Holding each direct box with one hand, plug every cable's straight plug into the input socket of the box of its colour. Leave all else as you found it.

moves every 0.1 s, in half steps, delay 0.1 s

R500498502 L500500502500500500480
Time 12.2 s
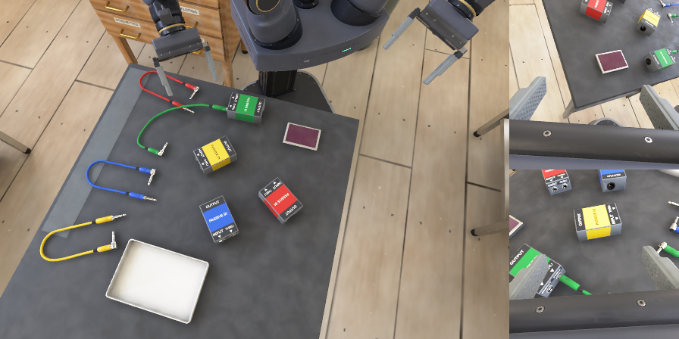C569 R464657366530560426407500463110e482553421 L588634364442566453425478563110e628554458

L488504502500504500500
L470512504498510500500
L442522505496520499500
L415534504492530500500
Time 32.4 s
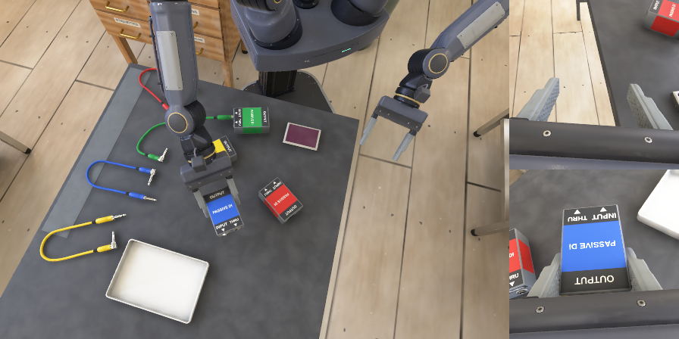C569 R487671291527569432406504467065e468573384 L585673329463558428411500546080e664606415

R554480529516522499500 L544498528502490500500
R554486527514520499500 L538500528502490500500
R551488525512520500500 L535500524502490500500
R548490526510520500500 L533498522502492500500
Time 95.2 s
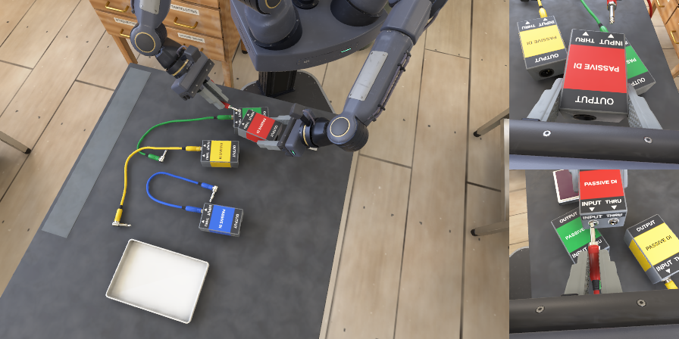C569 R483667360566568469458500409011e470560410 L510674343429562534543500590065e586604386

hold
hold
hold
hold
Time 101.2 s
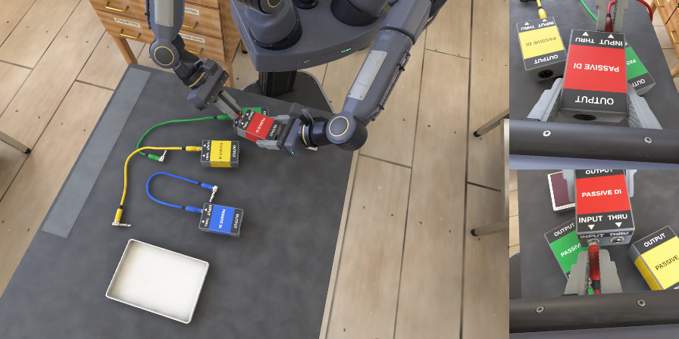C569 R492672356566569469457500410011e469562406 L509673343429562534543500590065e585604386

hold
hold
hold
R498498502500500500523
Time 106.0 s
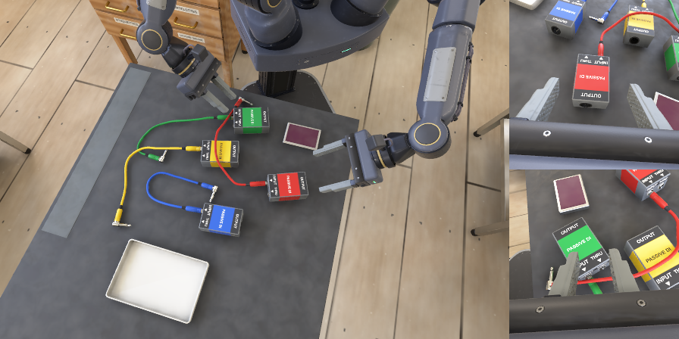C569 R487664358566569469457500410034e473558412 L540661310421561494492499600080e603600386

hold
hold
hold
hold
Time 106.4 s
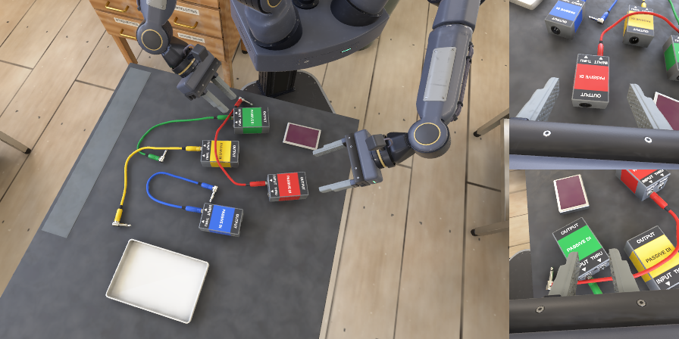C569 R487664358566569469457500410034e473558412 L540661310421561494492499600080e603600386

done
